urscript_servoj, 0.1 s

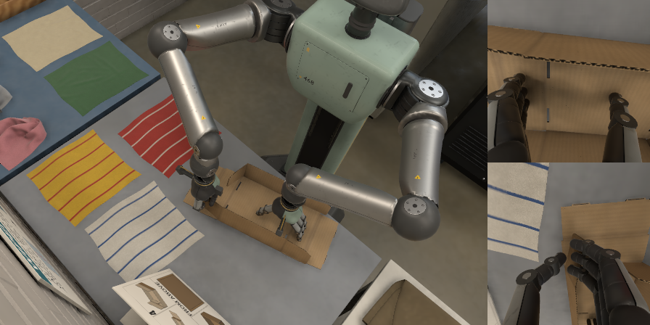R joints 103 24 -117 99 -67 8 -28, 525 -120 64, 1 1 -100, -98 -20 -1, 6, tips 0 -13 145, 23 11 147, 0 11 146, -23 3 143. L joints 96 26 -116 119 -66 -7 -76, 407 102 19, 1 -1 -100, 23 -97 1, 126, tips 0 76 145, 23 -74 146, 0 -74 147, -23 -74 147. Torso joints 706. Base. Camera 917 223 1202, -44 -25 -86, -61 78 8
servoj([1.7897, 0.4245, -2.0347, 1.7286, -1.1652, 0.1320, -0.4896]) # right
rq_move(242) # right
set_thumb([0.000, -0.013, 0.145]) # right
set_index([0.023, 0.011, 0.147]) # right
set_middle([0.000, 0.011, 0.146]) # right
set_ring([-0.023, 0.003, 0.143]) # right
servoj([1.6841, 0.4518, -2.0296, 2.0802, -1.1543, -0.1189, -1.3244]) # left
rq_move(0) # left
set_thumb([0.000, 0.076, 0.145]) # left
set_index([0.023, -0.074, 0.146]) # left
set_middle([0.000, -0.074, 0.147]) # left
set_ring([-0.023, -0.074, 0.147]) # left
set_torso([0.706])
set_base([0.000, 0.000, 0.0000])

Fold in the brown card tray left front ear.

servoj([1.7895, 0.4177, -2.0181, 1.7817, -1.1757, 0.1198, -0.4384]) # right
rq_move(241) # right
set_ring([-0.023, 0.019, 0.148]) # right
servoj([1.6649, 0.4351, -2.0442, 2.0622, -1.1506, -0.1358, -1.3216]) # left
rq_move(18) # left
set_thumb([0.000, 0.069, 0.147]) # left
set_index([0.023, -0.072, 0.147]) # left
set_middle([0.000, -0.071, 0.148]) # left
set_ring([-0.023, -0.066, 0.149]) # left
set_torso([0.705])
set_base([0.000, 0.000, 0.0002])
